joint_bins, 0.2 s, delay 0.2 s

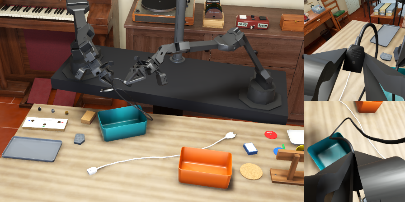R joints 28 8 94 37 49 89, 453 -151 240, 23 65 -73, 93 8 37, 4. L joints 58 35 53 142 -34 12, 489 -78 297, 74 -53 -41, -67 -58 -47, 24. Camera 1724 316 1137, -79 -19 -58, -25 97 2

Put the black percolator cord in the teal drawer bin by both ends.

125 119 142 120 125 135 0 135 141 114 119 127 143 53
